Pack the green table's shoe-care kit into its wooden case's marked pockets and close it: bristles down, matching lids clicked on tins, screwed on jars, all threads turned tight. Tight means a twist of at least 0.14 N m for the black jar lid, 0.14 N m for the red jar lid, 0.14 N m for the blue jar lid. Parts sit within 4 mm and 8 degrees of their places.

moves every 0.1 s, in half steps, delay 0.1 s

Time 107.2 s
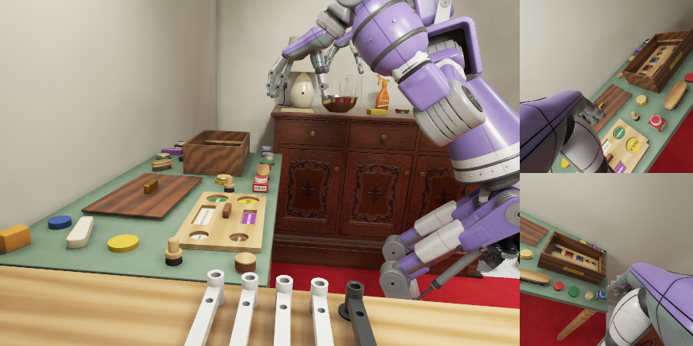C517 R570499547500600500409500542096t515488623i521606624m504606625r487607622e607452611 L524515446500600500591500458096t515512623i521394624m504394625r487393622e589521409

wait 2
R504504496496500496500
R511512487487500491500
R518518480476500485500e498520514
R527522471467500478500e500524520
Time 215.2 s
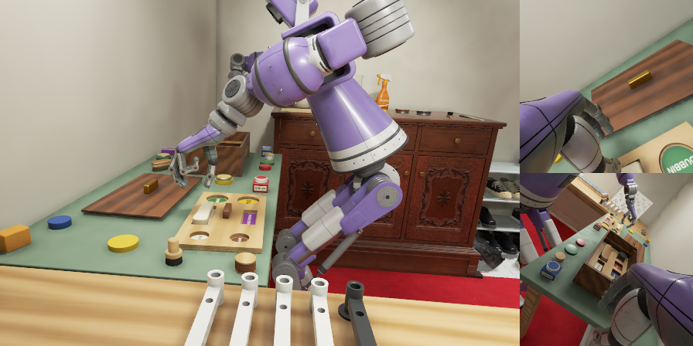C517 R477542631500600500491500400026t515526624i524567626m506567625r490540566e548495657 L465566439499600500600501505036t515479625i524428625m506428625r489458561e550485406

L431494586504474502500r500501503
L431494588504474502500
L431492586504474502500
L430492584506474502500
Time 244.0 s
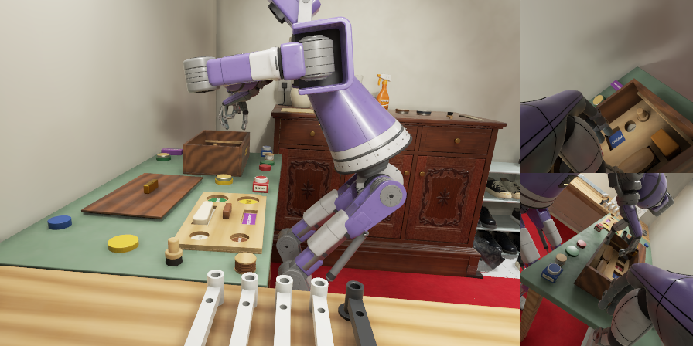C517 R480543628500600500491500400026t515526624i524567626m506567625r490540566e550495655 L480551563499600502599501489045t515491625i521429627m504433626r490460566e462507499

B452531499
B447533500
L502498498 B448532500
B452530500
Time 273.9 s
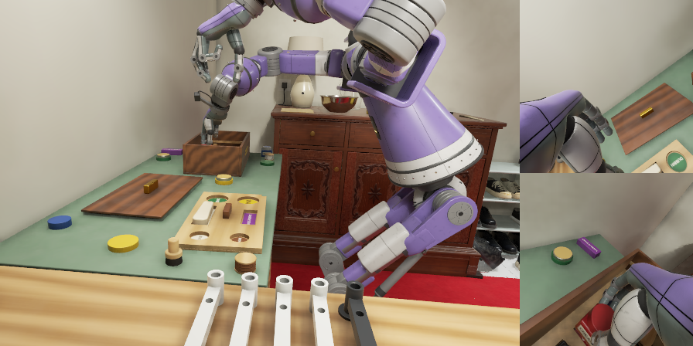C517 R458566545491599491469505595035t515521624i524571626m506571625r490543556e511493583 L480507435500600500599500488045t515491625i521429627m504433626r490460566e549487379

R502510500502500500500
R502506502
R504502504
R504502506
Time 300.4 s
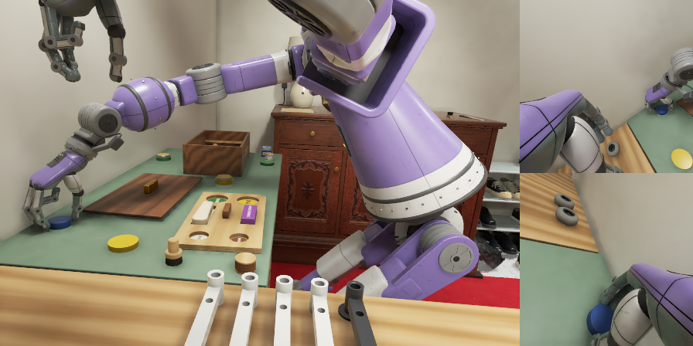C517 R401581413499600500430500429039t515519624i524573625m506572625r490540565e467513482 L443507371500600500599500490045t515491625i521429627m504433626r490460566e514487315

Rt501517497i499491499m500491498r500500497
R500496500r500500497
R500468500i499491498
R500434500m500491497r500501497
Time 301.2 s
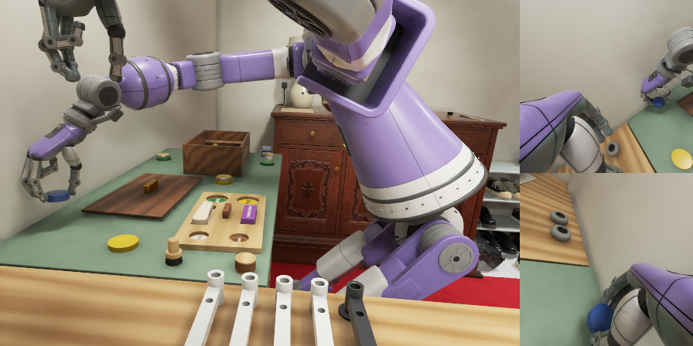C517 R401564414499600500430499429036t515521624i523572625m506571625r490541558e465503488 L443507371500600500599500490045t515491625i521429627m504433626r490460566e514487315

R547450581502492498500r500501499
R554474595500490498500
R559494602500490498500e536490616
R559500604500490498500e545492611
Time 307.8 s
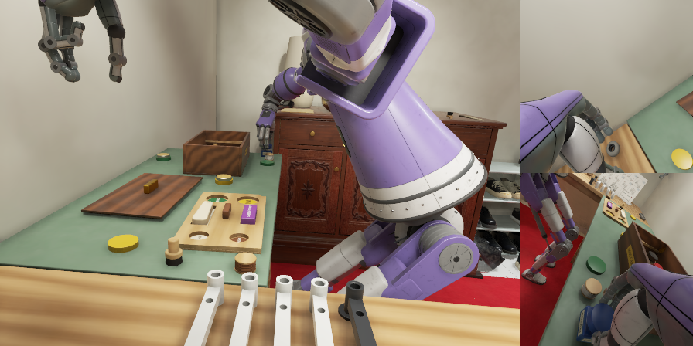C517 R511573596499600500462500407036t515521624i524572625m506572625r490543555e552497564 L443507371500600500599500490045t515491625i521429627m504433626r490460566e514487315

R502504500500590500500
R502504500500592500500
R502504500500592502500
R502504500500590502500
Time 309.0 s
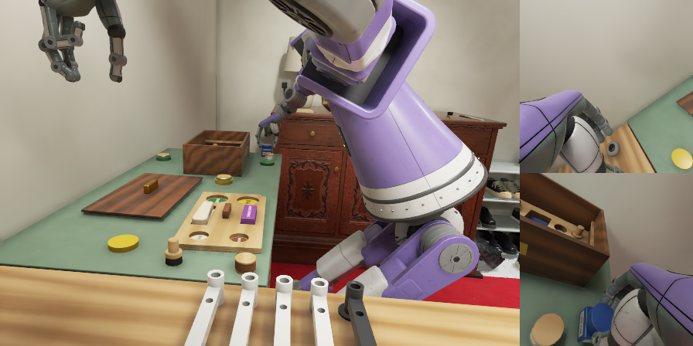C517 R511574596500600501412500548036t515521624i523572626m506572625r490543555e573471554 L443507371500600500599500490045t515491625i521429627m504433626r490460566e514486315

R498506498500542500500
R500506498500542500500
R500504498500542500500
R502504500500542500500e414478496
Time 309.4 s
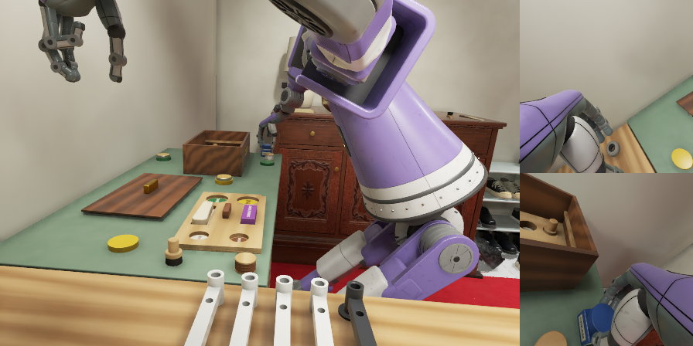C517 R511574596500600501434499575036t514521624i523572626m506572625r490543555e552460555 L443507371500600500599500490045t515491625i521429627m504433626r490460566e514486315

R502504500500542500500
R500504500500544500500e360482481
R500502498500544500500e339492466
R498502496500538500500e349506460
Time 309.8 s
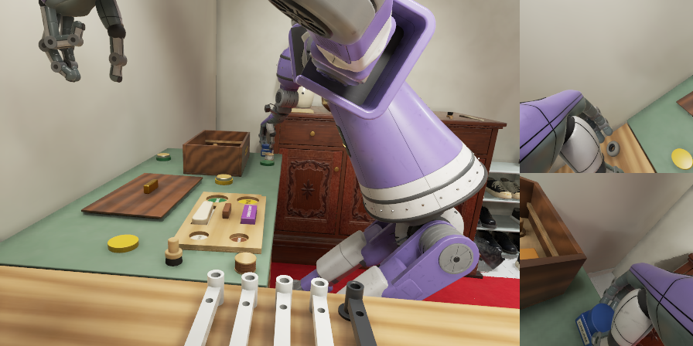C517 R512574596500600501456499590036t514521624i523572626m505572625r490543555e534456553 L443507371500600500599500490045t515491625i521429627m504433626r490460566e514486315

R498502496498522500500
R498502498498508500500e467506490
R500502500500502500500e488502497
hold
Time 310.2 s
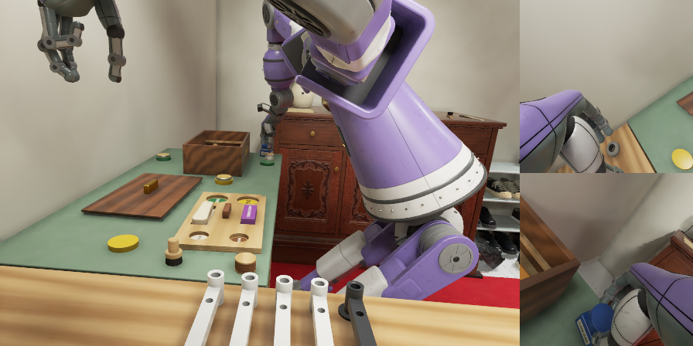C517 R511574595500600500473500596036t514521624i523572626m505572625r490543555e515457548 L443507371500600500599500490045t515491625i521429627m504433626r490460566e514486315

Ri499491498m501492498
Rt501511498i499494499m501495499
Rt500503500i500499500m500499500
R500500500500498500500t500499500i500501500m499500500e492502497
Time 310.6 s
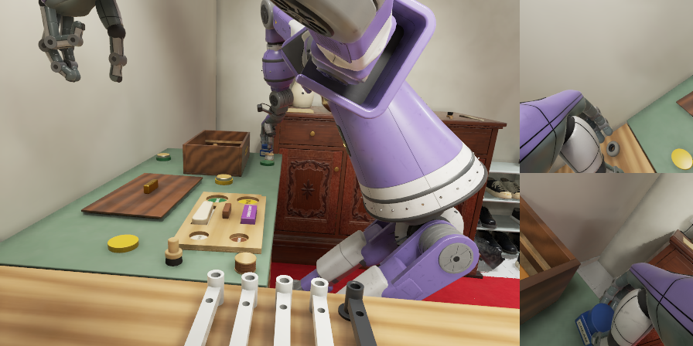C517 R511574595500600501473499596036t515521624i523572626m506572625r490543555e514457548 L443507371500600500599500490045t515491625i521429627m504433626r490460566e514486315

Rt500499500i500502500m499501500e488504495
R500500500500500500500t500498500i500502500m500502500
Rt500498500i500502500m500503500
R500498502500496500500t500494500i500506500m500506500r500499503
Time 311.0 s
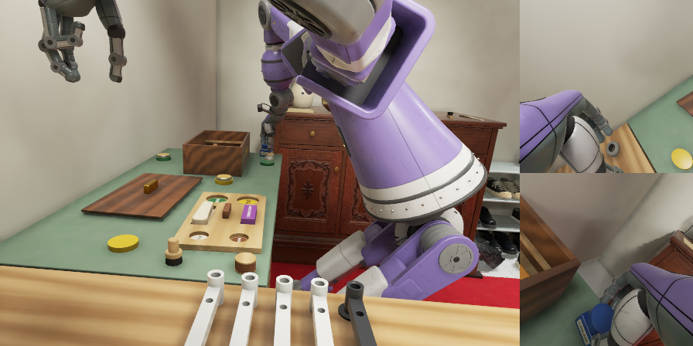C517 R511574595500600501473499596041t514518624i523575626m505574625r490543555e512457547 L443507371500600500599500490045t515491625i521429627m504433626r490460566e514487315

R500496502500478498500t500496500r500499505
R500496502500456500500m501504500r500499505
R500498502498434500500t501499500i500501500r500499505
R500500502500418500500r500499505e588504532
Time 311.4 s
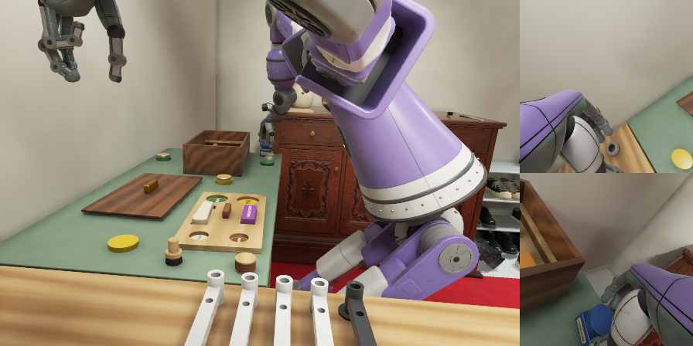C517 R511573596500600501453499588051t514514624i523580626m506580625r490542560e518456549 L443507371500600500599500490045t515491625i521429627m504433626r490460566e514487315

R500500500500414500500r500499504
R500500500500414500500r500499503e545522521
R500500500500414500500
R500500498498410500500
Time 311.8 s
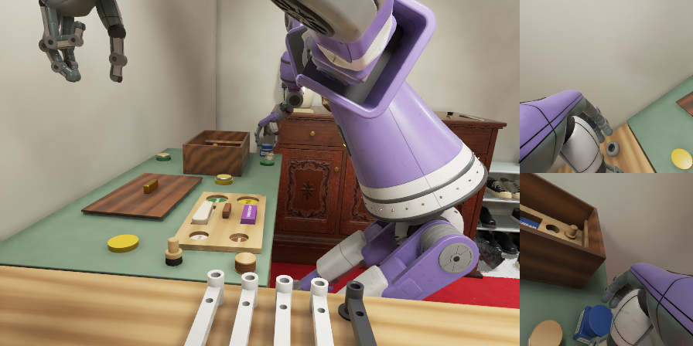C517 R511573596500600501410499544051t515514624i523580626m506580625r490540565e533459555 L443508371500600500599500490045t515491625i521429627m504433626r490460566e514486315

R500502498498406498500
R502502498498406498500
R502500498498408500500
R502500498500408500500
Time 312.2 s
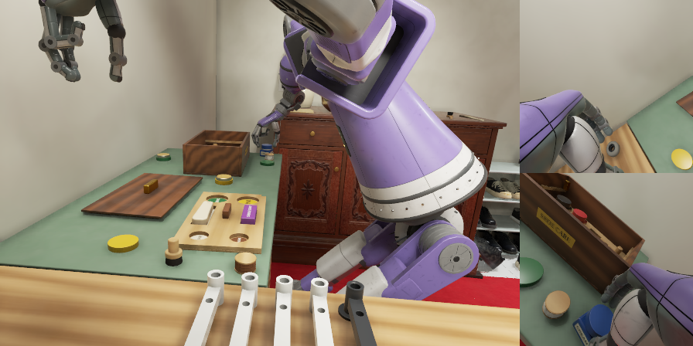C517 R511573596500600500402500478051t515514624i523580626m506580625r490540566e532467558 L443507371500600500599500490045t515491625i521429627m504433626r490460566e514486315

R502502500500408500500
R500500500500408498500
R502500500500408498500e485552509
R500500500500410498500
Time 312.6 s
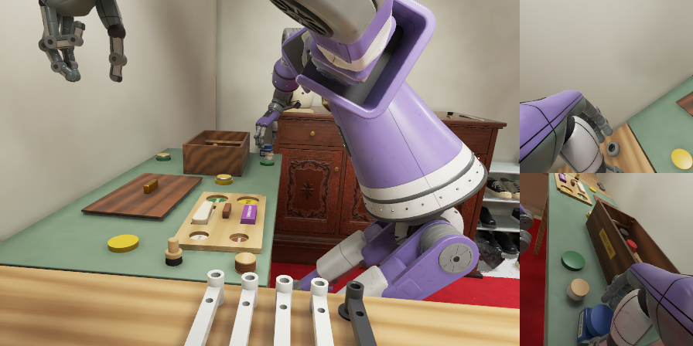C517 R511573595500600500438500422051t515514624i523580626m506580625r490540566e532478562 L443507371500600500599500490045t515491625i521429627m504433626r490460566e514486315

R502502500500426498500
R500500500500444500500
R500500498500470500500
R500500498500488500500
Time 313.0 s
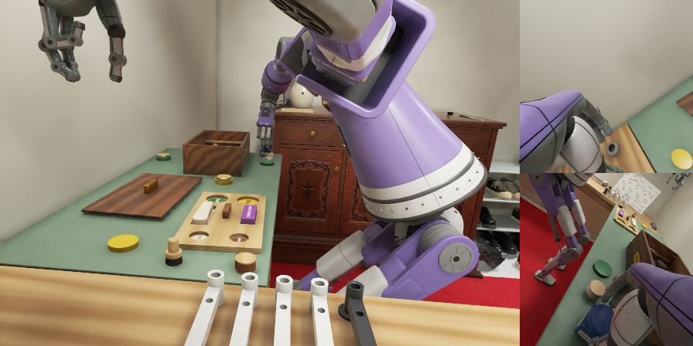C517 R511573595500600500482500402051t515514624i523580626m506580625r490540566e528486562 L443507371500600500599500490045t515491625i521429627m504433626r490460566e514486315

R500500500
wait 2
R500500500500500500500t500502500i500497500m500498500
R500500498500498500500t500505500i500495500m500495500
R500500498500500500500i500495500m500495500
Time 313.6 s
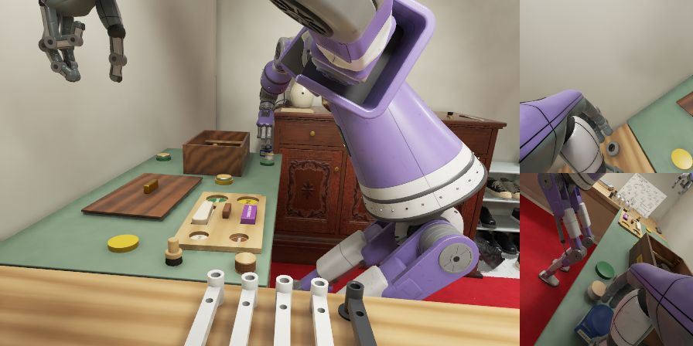C517 R511573595500600500484500401051t515514624i523579626m506580625r490540566e527486562 L443507371500600500599500490045t515491625i521429627m504433626r490460566e514486315

Rt500505500i500494500m500495500
Rt500504500i500494500m500495500
Rt500504500i500494500m500495500
Rt499500500i500498500m500499500
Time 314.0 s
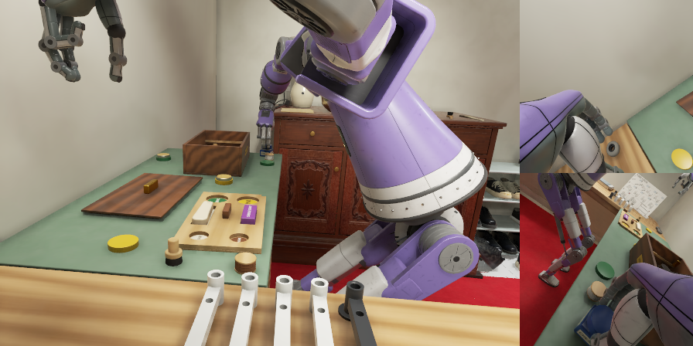C517 R511573595500600500484500401039t515519624i523573626m506574625r490540566e527486562 L443507371500600500599500490045t515491625i521429627m504433626r490460566e514486315

Rt500507499i500496499m500498499r500500499
R500504502t501514497i499494498m500495498r500500497
R500508502500504500500t502519496i499492498m500493497
R500506500500520500500t502517497r500500497
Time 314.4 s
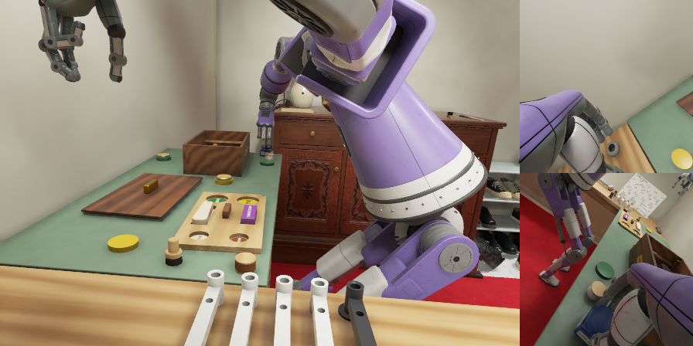C517 R511573595500600500484500401037t515520624i524571625m506572625r490540564e527486562 L443507371500600500599500490045t515491625i521429627m504433626r490460566e514486315

R498504500500540500500t502517497i499490498m500491498r500500497
R498504500500564500500
R500506500500582500500r500500497e516462497
R500506500500592500500
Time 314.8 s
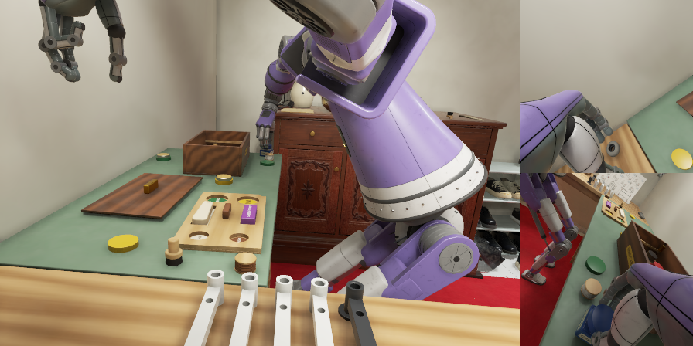C517 R511573595500600500459500409036t515520624i524571625m507572625r490540561e530483562 L443507371500600500599500490045t515491625i521429627m504433626r490460566e514486315

R500506500500594500500t502518496m499492498r500501497
R500506502500594502500
R502506502500596500500
R500506502500596500500r500501499e509450483
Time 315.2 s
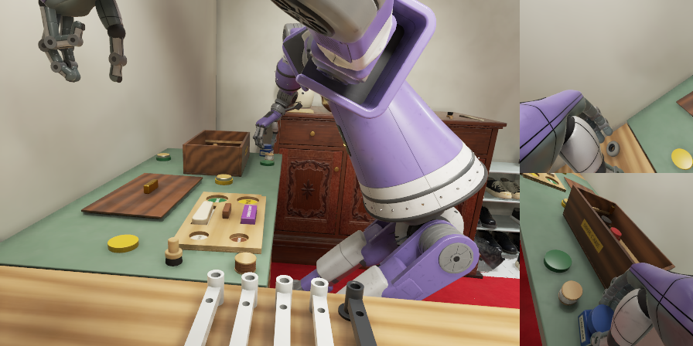C517 R511574595500600500412500453036t515520624i524570625m506571625r490541558e533473560 L443507370500600500599500490045t515491625i521429627m504433626r490460566e514486315

R500506502500594500500
R502506502500594500500e515458485
R504506502500594500500r500501499
R504506502500586500500
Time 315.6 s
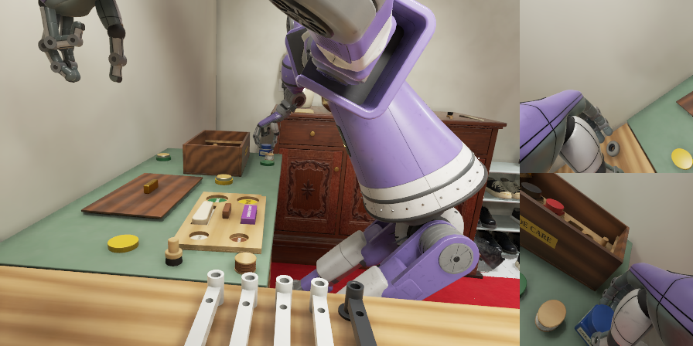C517 R510574596499600501404499528036t515520624i524570625m506571625r490542557e536461556 L443507370500600500599500490045t515491625i521429627m504433626r490460566e514486315

R504506498498578500500e499482490
R504506498498578498500e437484482
R504506498498584498500e384492472
R504506498500582498500
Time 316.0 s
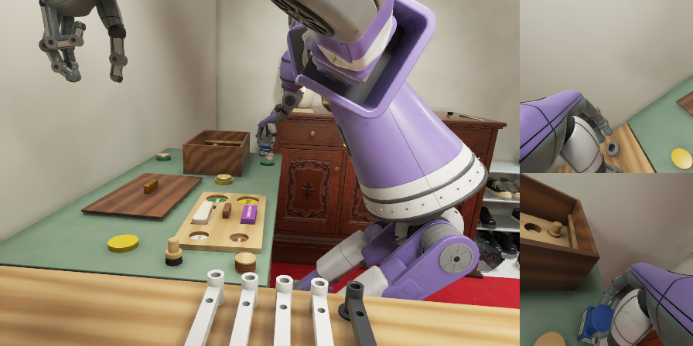C517 R511574596499600500430499571036t515520624i524571625m506572625r490543556e533458554 L443507371500600500599500490045t515491625i521429627m504433626r490460566e514486315

R504504496500568498500
R504504496500546498500
hold
R502504498500508500500
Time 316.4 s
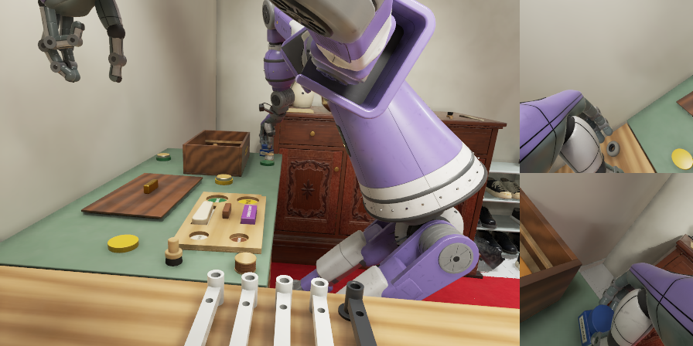C517 R511574596500600500470500595036t515520624i524571625m506572625r490543556e514457548 L443507371500600500599500490045t515491625i521429627m504433626r490460566e514486315

hold
hold
R500502500500498498500t502514497i499492498m500494498
Rt501505499i500497499m500497499
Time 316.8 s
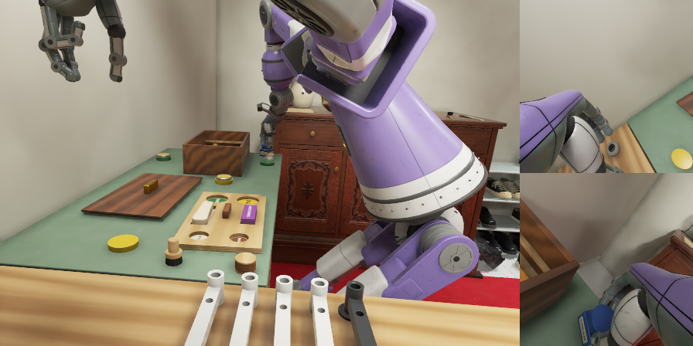C517 R511574596500600500473500596036t515520624i524571625m506572625r490543556e513457548 L443507371500600500599500490045t515491625i521429627m504433626r490460566e514486315

R502502500500500500500t500499500i500501500m500501500
Rt500499500i500501500
R500500500t500499500i500502500m500502500
R500498500500498500500t500498500i500502500m500502500
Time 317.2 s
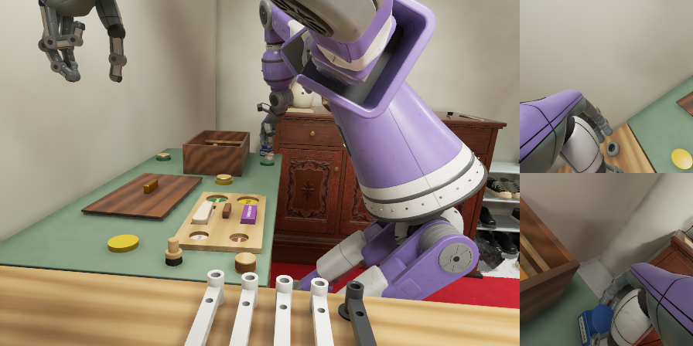C517 R511574596500600500472500596039t515518624i524572625m506573625r490543556e513457548 L443507371500600500599500490045t515491625i521429627m504433626r490460566e514486315

R500498500500482500500t500495500i500506500m500506500r500500501
R500498500500462500500t500494500i500507500m500506500r500499505
R500498502500440500500t500497500r500497506
R500498502500422500500r500498507
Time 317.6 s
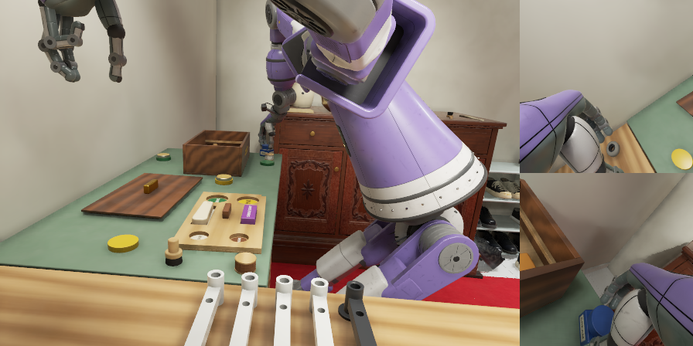C517 R511573596500600500455500590051t515513624i524579625m506579625r490542559e518457550 L443507371500600500599500490045t515491625i521429627m504433626r490460566e514486315

R500500500500414500500r500499505e580512527
R500500500500414500500e543520519
R500500500500412500500r500500502
R500500500498412500500
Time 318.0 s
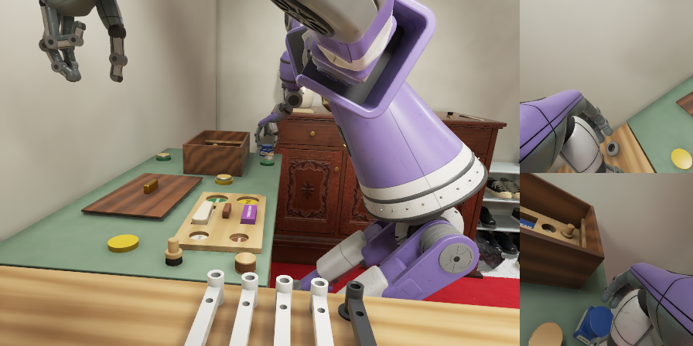C517 R511573596500600501412500548052t515513624i524580625m506580625r490540565e532459555 L443507371500600500599500490045t515491625i521429627m504433626r490460566e514486315

R502502498498410500500e487542517
R504502498498410498500
R502502498500410498500
R502500498500412500500
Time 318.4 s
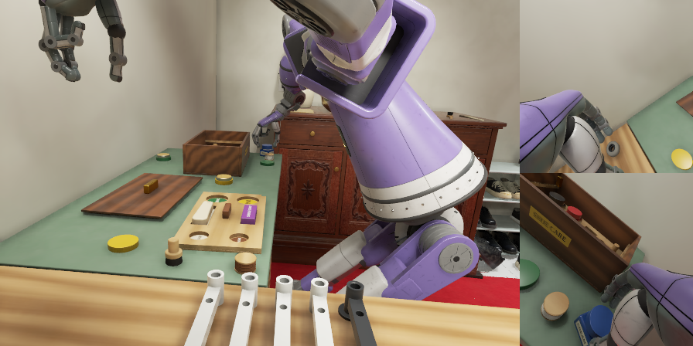C517 R511573596500600500401500485052t515513624i524580625m506580625r490540566e531467558 L443507371500600500599500490045t515491625i521429627m504433626r490460566e514486315

R502500500500412500500
R502500500500410500500
R500502500500410498500e487554511
R500500500500412498500
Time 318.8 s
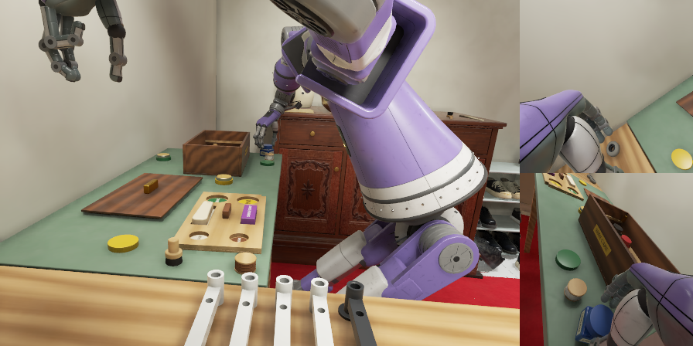C517 R511573596500600501430500428052t515513624i524580625m506580625r490540566e531477561 L443507371500600500599500490045t515491625i521429627m504433626r490460566e514486315

R502500500500424500500
R502500500498444500500
R500500500500466500500
hold
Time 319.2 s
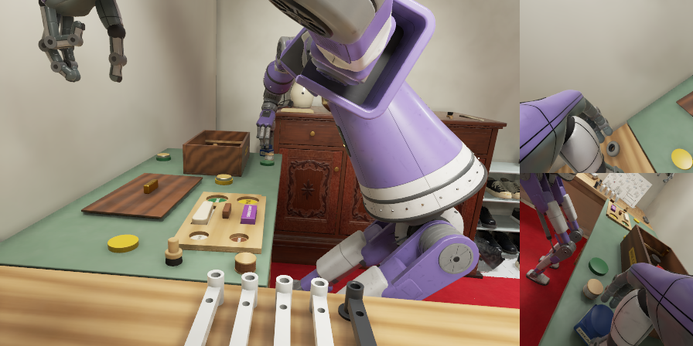C517 R511573596500600500473500404052t515513624i524580625m506580625r490540566e528485562 L443507371500600500599500490045t515491625i521429627m504433626r490460566e514486315

R498500500
hold
Rt500502500i500498500m500498500
Rt500505500i500495500m500495500
R500500498500498500500
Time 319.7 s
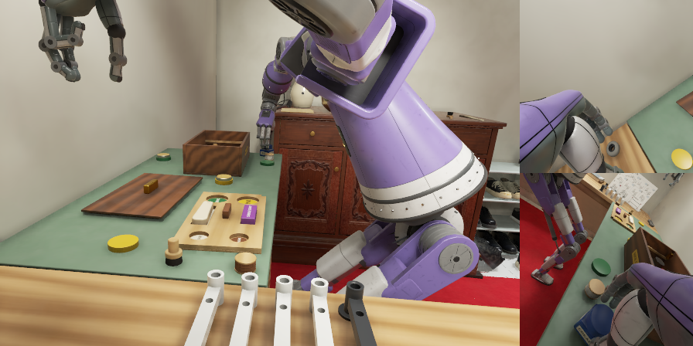C517 R511573596500600501475500403050t515514624i524579625m506579625r490540566e528486562 L443507371500600500599500490045t515491625i521429627m504433626r490460566e514486315

Rt500505500i500495500m500495500
R500500500500500500500t500504500i500495500m500495500
Ri500495500m500495500
Rt500499500i499498500m501500500
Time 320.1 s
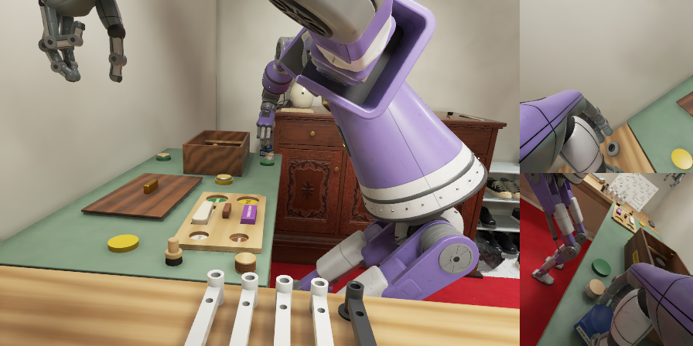C517 R511573596500600500476500403039t515519624i524573625m506573626r490540566e527485562 L443507371500600500599500490045t515491625i521429627m504433626r490460566e514486315

Rt501505499i499498499m500498499
Rt501513498i499496499m500495498r500500497
R500504500t502518497i499493499m500492498
R500506500500502500500t501517497r500500497
R500506500500516500500t501517497i499491499m500491498r500500497
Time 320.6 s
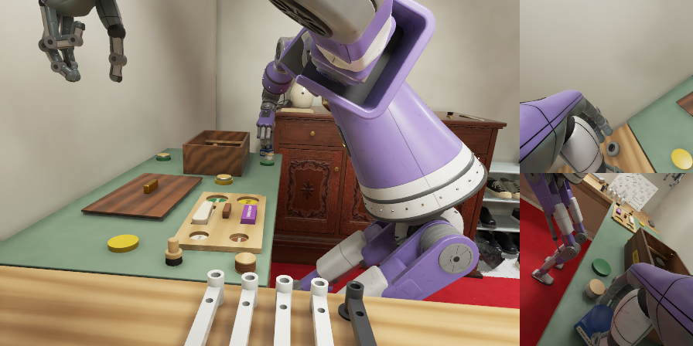C517 R511573596500600500476500403037t515520624i524572625m506572625r490540564e528486562 L443507371500600500599500490045t515491625i521429627m504433626r490460566e514486315

R500506500500534500500i499491498
R500506500500558500500r500500497
R500506500500578500500r500501497e510464497
R500506500498588500500
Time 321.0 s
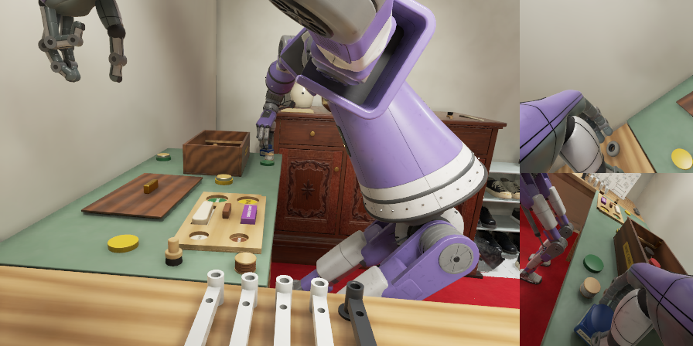C517 R511574596500600501454500411036t515520624i524571625m507571625r490540560e530483562 L443507370500600500599500490045t515491625i521429627m504433626r490460566e514486315

R500506500500592500500t502518496i499493499r500501498
R500506500500592500500
R500504500500592500500r500501498
R500506500500592500500
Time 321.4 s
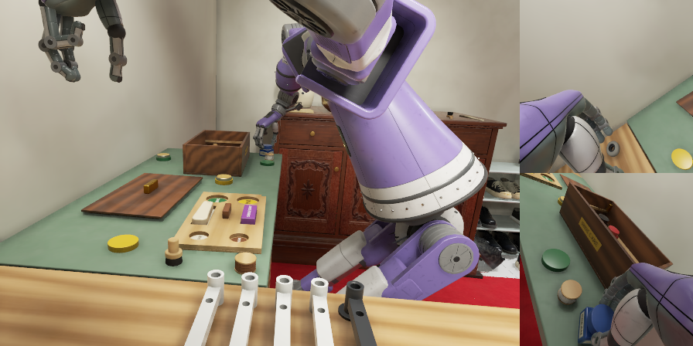C517 R511574596500600500410500456036t515520624i524571625m506571625r490542557e532473560 L443507371500600500599500490045t515491625i521429627m504433626r490460566e514486315

R500506502500592500500e507456486
R502504502500592500500
R502506502500592500500
R502506500500590500500e513470487
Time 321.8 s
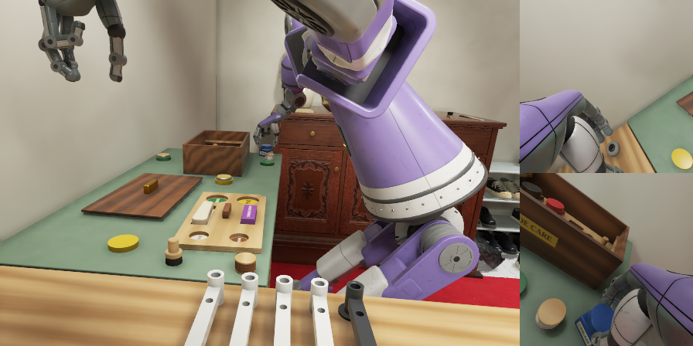C517 R511574596499600501402499519036t515520624i524571625m506571625r490542556e533464557 L443507370500600500599500490045t515491625i521429627m504433626r490460566e514486315

R504506498498584498500e487476485
R502506498498582498500e439484480
R502506498498588498500
R504506498500582498500
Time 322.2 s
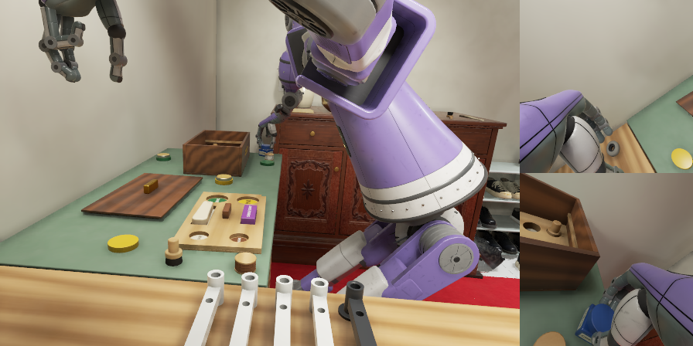C517 R511574596499600500431499572036t515521624i524571626m506571625r490542556e530458554 L443507371500600500599500490045t515491625i521429627m504433626r490460566e514487315

R504502496500564498500e416500469
R504502496500542498500
R502502498500520500500e463504486
hold
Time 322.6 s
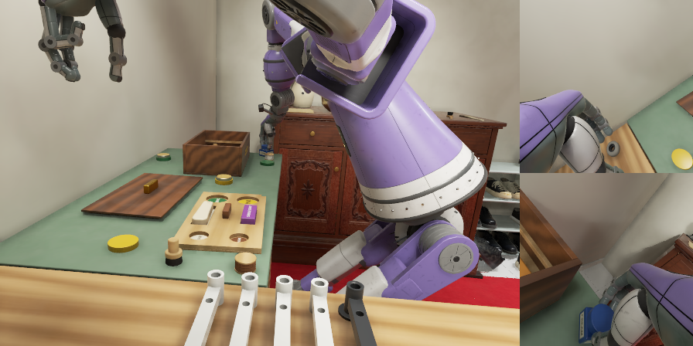C517 R511574596500600501472499596036t515521624i524571626m506572625r490542556e513458548 L443507371500600500599500490045t515491625i521429627m504433626r490460566e514486315

hold
hold
Rt501509499i500496499m500496499
R500500500498498498500t500501500i500499500m500499500
Rt500499500i500501500m500501500
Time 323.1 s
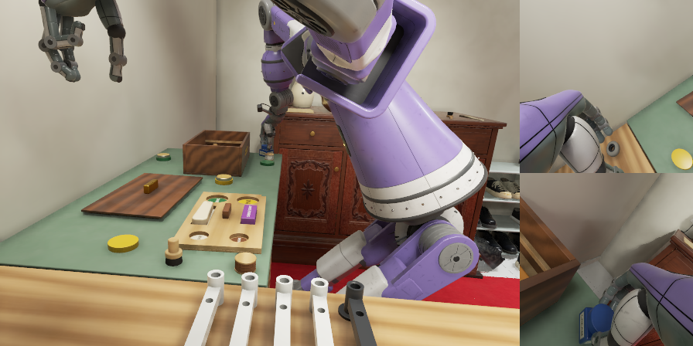C517 R511574596500600501473499596036t515521624i524572626m506572625r490542556e512458548 L443507371500600500599500490045t515491625i521429627m504433626r490460566e514486315

R500500500500500500500t500499500i500502500m500502500
Rt500498500i500502500m500502500
R500498500500498500500t500498500i500503500m500503500
R500498500500482500500t500494500i499507500m500506500r500499504
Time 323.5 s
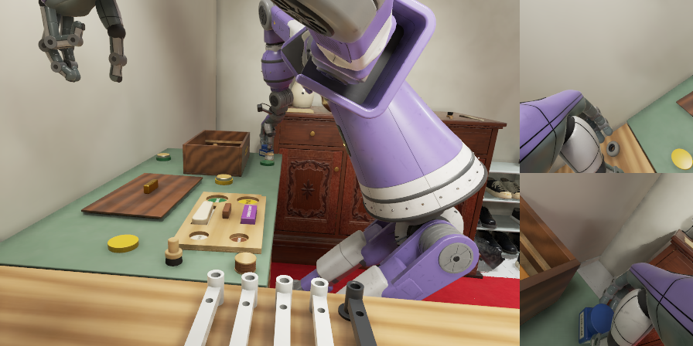C517 R511574596500600500472500596041t515518624i524574626m506574625r490542556e513457548 L443507371500600500599500490045t515491625i521429627m504433626r490460566e514486315

R500498502500460500500t500496500i499506500r500498506
R500498502500436500500r500498506
R500498500500422500500r500499505
R500500500500416500500r500500504e580512527
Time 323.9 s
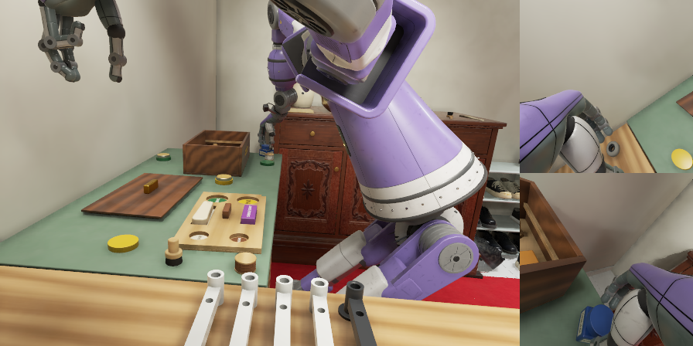C517 R511573596500600500449500586051t514514624i523580626m506580625r490540562e522457551 L443507371500600500599500490045t515491625i521429627m504433626r490460566e514486315

R500500502500416500500e541522519
R500500500500414500500
R500502498498410500500r500500501e495536516
R500502498498404500500i500499500
